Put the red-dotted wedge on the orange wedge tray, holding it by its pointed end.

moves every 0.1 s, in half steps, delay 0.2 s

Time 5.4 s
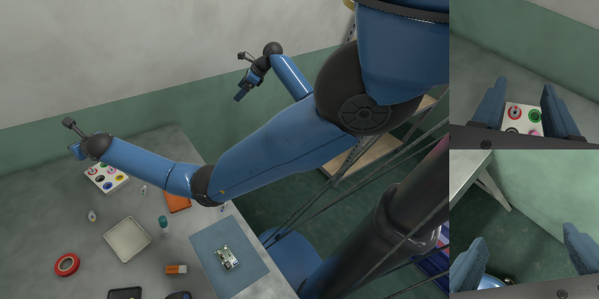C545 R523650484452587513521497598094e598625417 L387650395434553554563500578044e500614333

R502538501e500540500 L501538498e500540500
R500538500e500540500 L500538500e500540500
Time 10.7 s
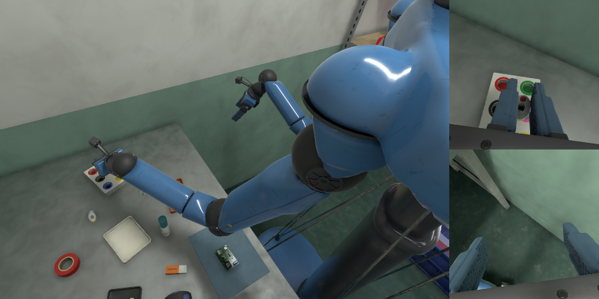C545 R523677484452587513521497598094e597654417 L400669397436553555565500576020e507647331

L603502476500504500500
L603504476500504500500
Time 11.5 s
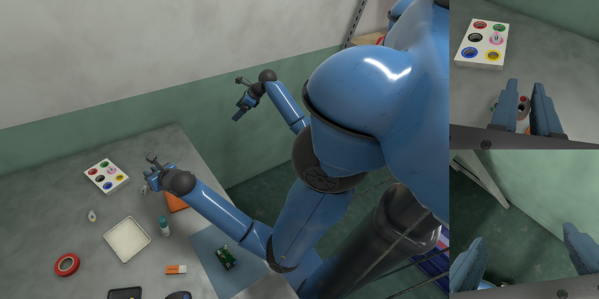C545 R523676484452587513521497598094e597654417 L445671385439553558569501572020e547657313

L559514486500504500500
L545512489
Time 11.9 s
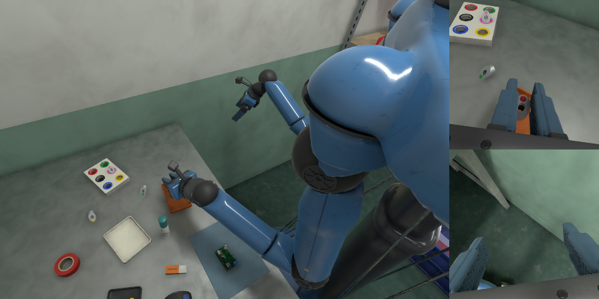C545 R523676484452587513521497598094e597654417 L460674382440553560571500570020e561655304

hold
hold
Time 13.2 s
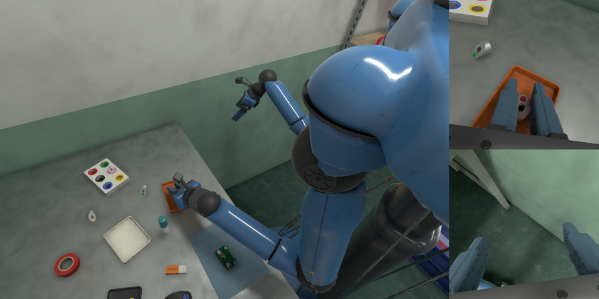C545 R523676484452587513521497598094e597654417 L462686381440553561571500570020e564654301

hold
hold
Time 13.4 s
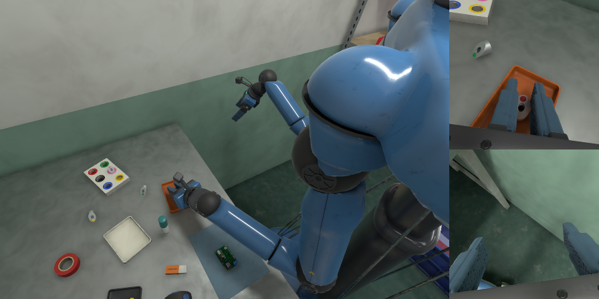C545 R523676484452587513521497598094e597654417 L462686381440553561571500570020e564654301

hold
hold
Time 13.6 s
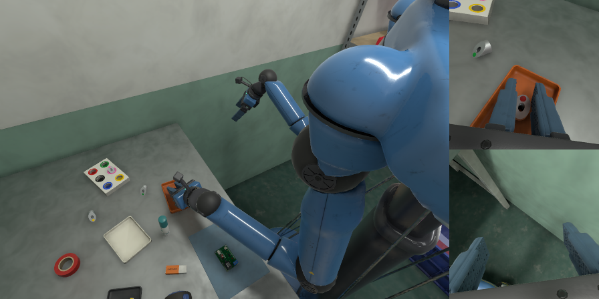C545 R523677484452587513521497598094e597654417 L462686381441553560571500570029e564654301

hold
L500490500
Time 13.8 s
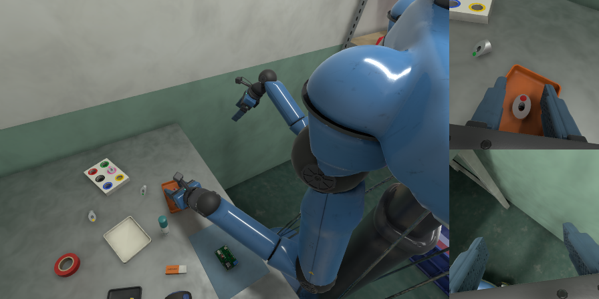C545 R523677484452587513521497598094e597654417 L462687381441553560571500570045e564654301

L500474500
L503458497
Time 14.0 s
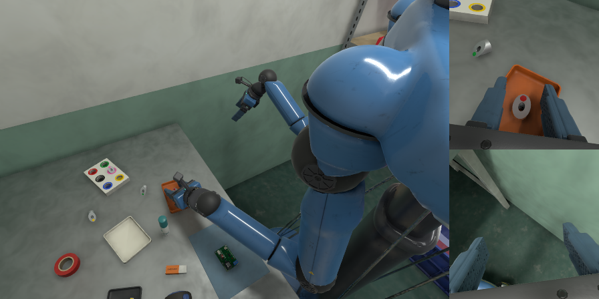C545 R523676484452587513521497598094e597654417 L462686381441553560571500570045e564654301

L507444494
L516440485
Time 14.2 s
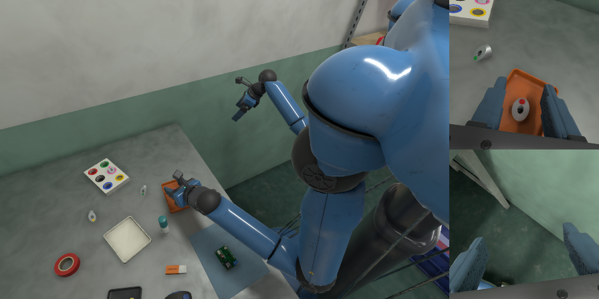C545 R523676484452587513521497598094e597654417 L462683381441553560571500570045e564654301

L527442474
L531450469
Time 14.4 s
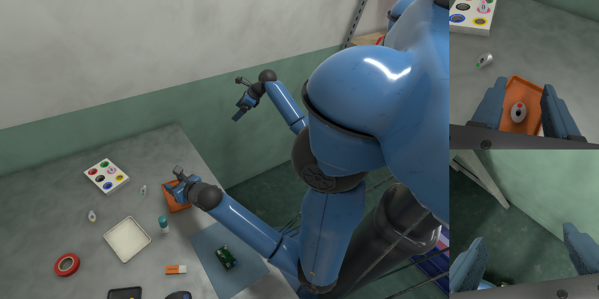C545 R523676484452587513521497598094e597654417 L463676380441553560571500570045e564654301

L528458472
L520472482
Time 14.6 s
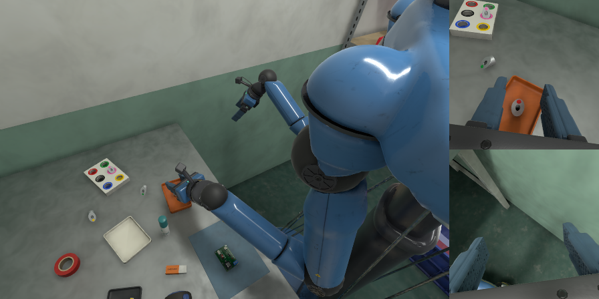C545 R523677484452587513521497598094e597654417 L467670377441553560571500570045e567653300

L509488493
hold
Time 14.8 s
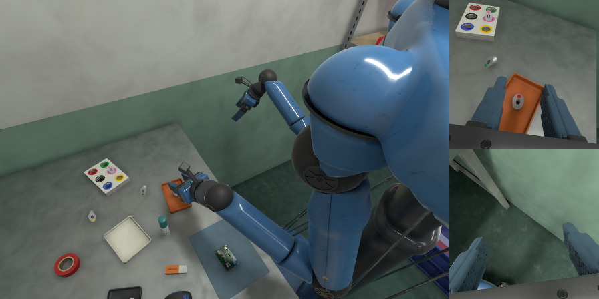C545 R523676484452587513521497598094e597654417 L470666374440553560571500570045e571652298

R500500500
hold
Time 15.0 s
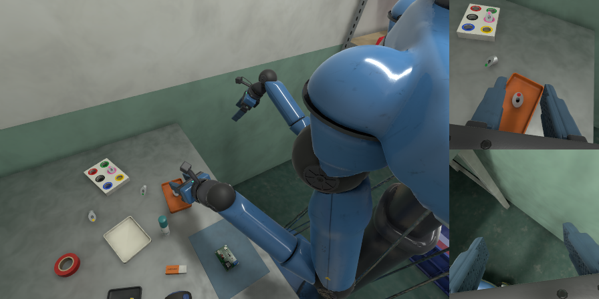C545 R523676484452587513521497598094e597654417 L470665373441553560571500570045e572651298

hold
hold
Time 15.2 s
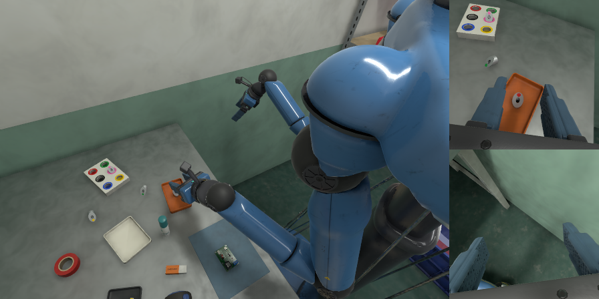C545 R523677484452587513521497598094e597654417 L470665373441553560571500570045e572651298

hold
hold
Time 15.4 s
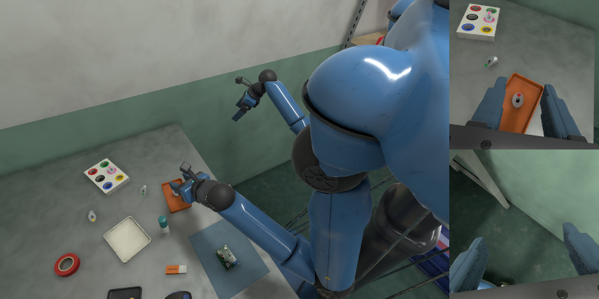C545 R523676484452587513521497598094e597654417 L470665373441553560571500570045e572651298

hold
hold
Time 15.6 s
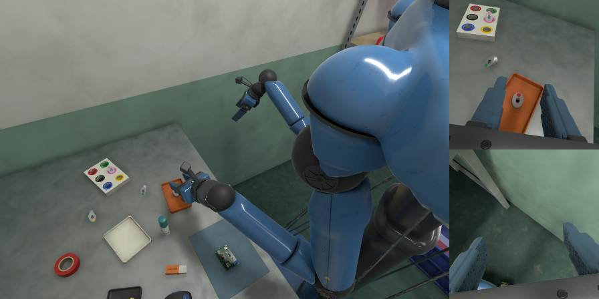C545 R523676484452587513521497598094e597654417 L470665373441553560571500570045e572651298

hold
hold
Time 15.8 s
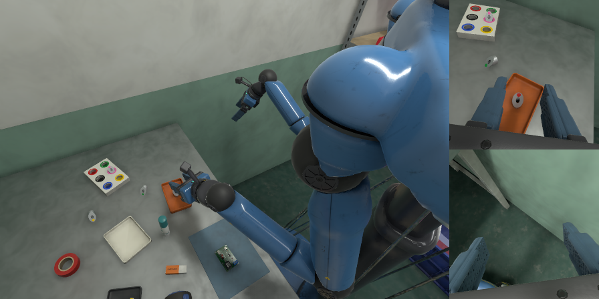C545 R523677484452587513521497598094e597654417 L470665373441553560571500570045e572651298

done
